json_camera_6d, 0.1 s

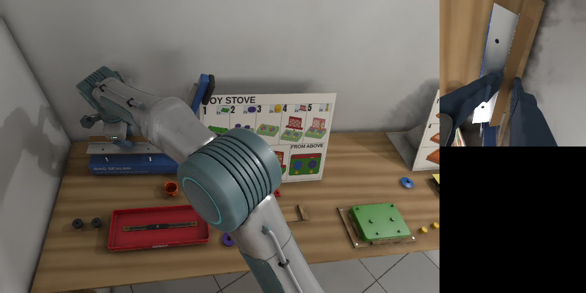R -281 -35 790, -12 35 93, -5 -94 35, 21. Base. Camera 752, 9 -62 -78
{"arm": {"position": [-0.281, -0.035, 0.790], "rotation": [-0.992, 0.003, -0.126, -0.047, -0.937, 0.346], "gripper": 0.021}, "base": [0.000, 0.000, 0.000]}

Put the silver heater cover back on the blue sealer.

{"arm": {"position": [-0.281, -0.034, 0.791], "rotation": [-0.992, 0.003, -0.126, -0.047, -0.937, 0.347], "gripper": 0.015}, "base": [0.000, 0.000, 0.000]}
